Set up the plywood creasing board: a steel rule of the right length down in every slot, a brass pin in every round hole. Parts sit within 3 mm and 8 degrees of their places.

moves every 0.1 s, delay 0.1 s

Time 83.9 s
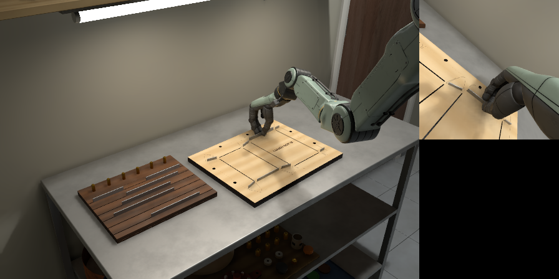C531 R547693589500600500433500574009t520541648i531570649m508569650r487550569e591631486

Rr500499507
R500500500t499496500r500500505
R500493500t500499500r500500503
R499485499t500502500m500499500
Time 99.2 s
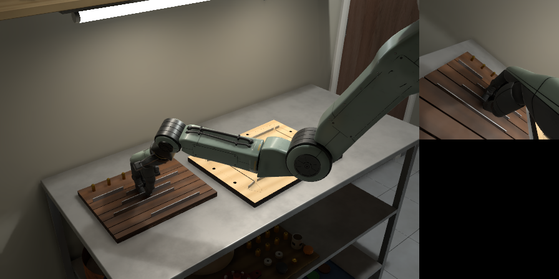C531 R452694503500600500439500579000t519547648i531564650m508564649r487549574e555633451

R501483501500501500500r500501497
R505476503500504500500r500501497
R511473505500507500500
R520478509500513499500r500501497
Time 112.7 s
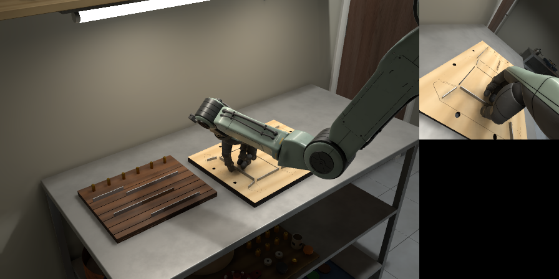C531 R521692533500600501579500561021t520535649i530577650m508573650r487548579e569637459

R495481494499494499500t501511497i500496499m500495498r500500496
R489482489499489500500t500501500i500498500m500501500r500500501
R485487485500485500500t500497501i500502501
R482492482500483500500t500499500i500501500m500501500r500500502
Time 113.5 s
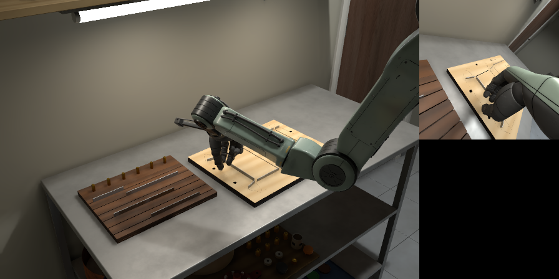C531 R507684520501600500542499591014t519540648i530574650m508572649r487548579e572640450

R478500477500477501500i500499500r500500501
R478501477500478501500t500497501
R477500478500478500500
R477500478499477500500
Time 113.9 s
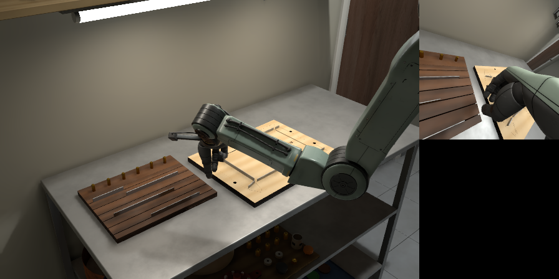C531 R496684510501600501508499600016t519539649i530573650m508574650r487548580e576642445

R477500478499477501500
R478500477499478501500
R478501477500478501500
R478500478500478501500
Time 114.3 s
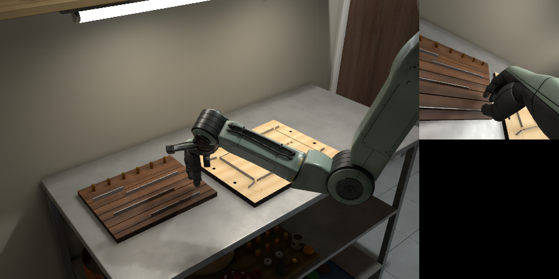C531 R486684500501600501473499596016t519539649i530573650m508574650r487548580e577643443

R479500480499479501500
R481501482499481501500
R484504484499484501500
R488507487499488500500
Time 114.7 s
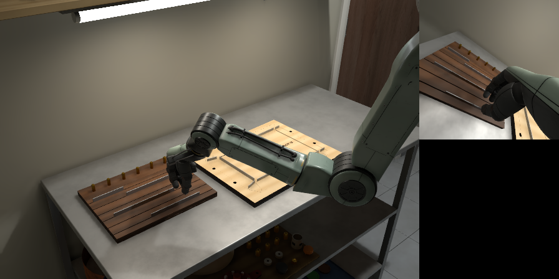C531 R477684492500600500447500585016t519539649i530573650m508574650r487548580e578643442

R492511492500492500500
R495513496500495501500
R498509498
hold
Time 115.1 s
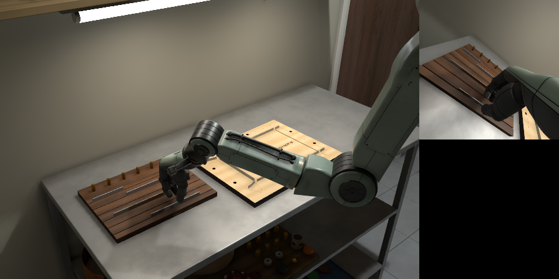C531 R475689489500600500439500580016t519539649i530573650m508574650r487548580e578643442

hold
hold
hold
R500505500t500504500i500498500m500497500
R500510500t500506500i500496500m500495500
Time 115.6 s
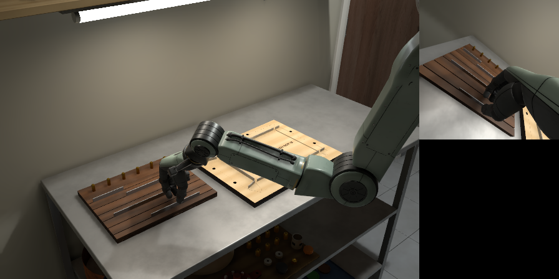C531 R475690489500600500440500580015t520539649i530573650m508573650r487548580e578643442

R499512500
R499510500t500505500i500496500m500495500
R500506500t500505500i500496500m500495500
Rt500505500i500496500m500495500
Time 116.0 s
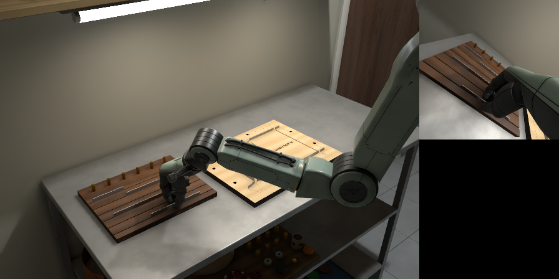C531 R474694489500600500440500580003t519545649i531568650m508566650r487548580e578643442

Rt500501500i500495500m500495500
Ri500495500m500499500
Rt500505499i500500499m500499499
Rt501510497i499500499m500498498r500500498
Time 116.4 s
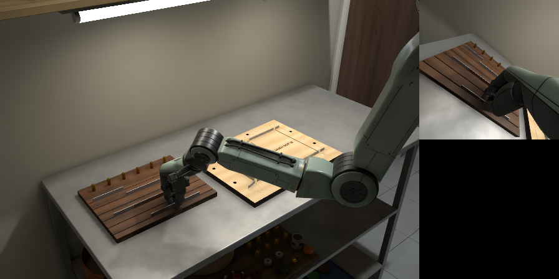C531 R474694489500600500440500580000t519545649i531564650m508564650r487548580e578643442

Rt501514496i499499499m500496498r500500496
R500502500i499497499m499495498
R500500500t501511496i499496498r500500496
R500493501r500500497
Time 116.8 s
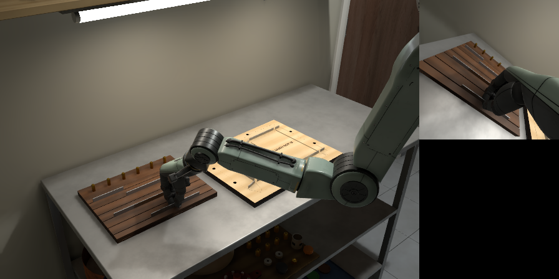C531 R475694489500600500440500580000t520548649i530565649m508565650r487548576e578643441

R500484502r500500497
R505475505500503500500r500501497
R511471510500507500500
R519478518500513499500i500497499m500495497r500501497
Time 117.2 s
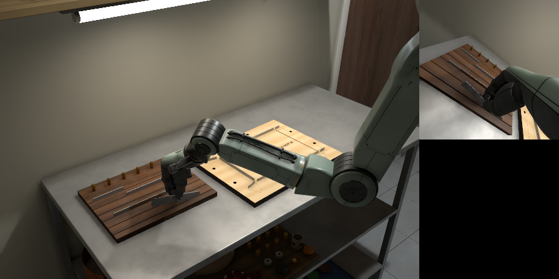C531 R477684491500600500444500583000t520550648i530565649m507562649r487549572e578643442

R526487525501517498500
R531495530501520498500r500501497
R534499533500523498500r500501498
R535501533500523498500m500497499r500501498
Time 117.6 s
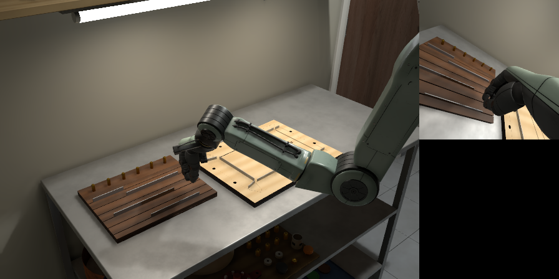C531 R490681504501600500471500596000t520552647i530564649m508562649r487550568e580643443

R534500533501523498500r500501499
R535500533501523497500
R535500534500523497500
R535501534500524498500t500501500i500500501m500501500r500501499
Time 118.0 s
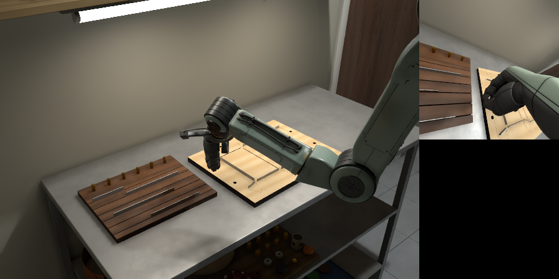C531 R506681518504600499505501600000t520552647i530564649m508562649r487551567e580643447

R535500534501524498500m500501500r500500502
R535500533500523497500t500501500m499500500r500499504
R535500533500523497500m500499500r500498504
R535500534500523498500r500499503
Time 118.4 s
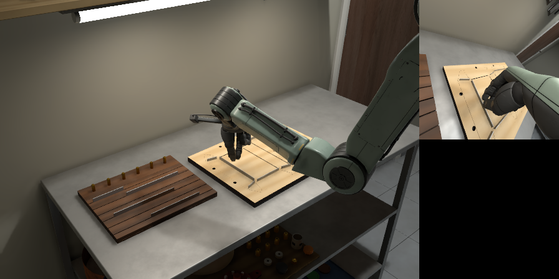C531 R521681532505600497539501592000t520551648i531565650m508563649r487550571e577641453

R534500533500523498500
R532500531500521498500r500500501
R529500528500519498500
R525502523499516498500
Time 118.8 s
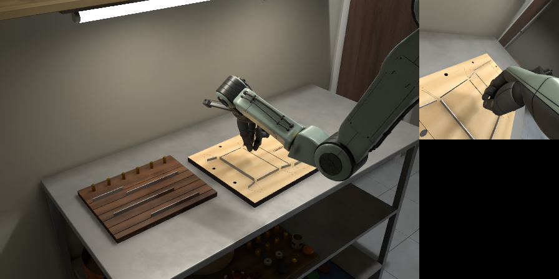C531 R536681545506600494566501575000t520551648i531565650m508563649r487550572e575638462

R520505519500513499500r500500501
R514510513500509499500
R508512507500505499500
R503508502
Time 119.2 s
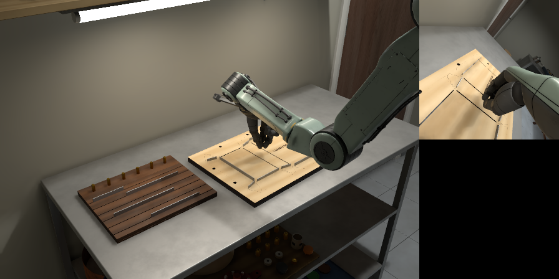C531 R543685551506600492577501564000t520551648i531565650m508563649r487550573e574636467

hold
hold
hold
hold
R496496497500498500500t500501500i500500499r500499501
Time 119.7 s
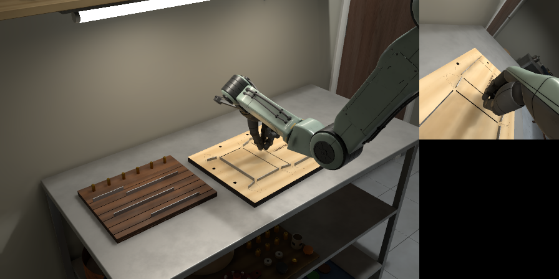C531 R543686551506600493577500564000t520551648i531565650m508563649r487550573e574636467

R492493493500495500500t500495500i500504500m500504500r500499503
R487494487501492500500t499490500i500507500m500509500r500499505
R483498483501489501500t499488501i500508501m500510501r500499505
R479500479500486501500
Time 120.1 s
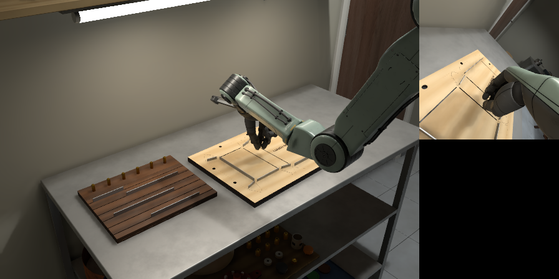C531 R538684547507600494570500571006t520545648i530570650m508569649r487549577e575638463

R475500475500483501500m500503500r500500502
R471500472501480501500
R469500470500479501500
R467500468500479502500
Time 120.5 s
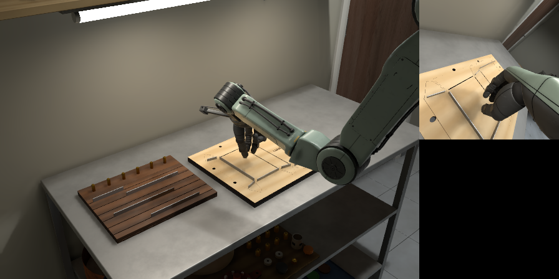C531 R526684536507600497548499588016t519539649i531573650m508574650r487549580e577641454

R467501468500479502500
R467500469500478502500
R468500469500478502500
R468500468499478502500
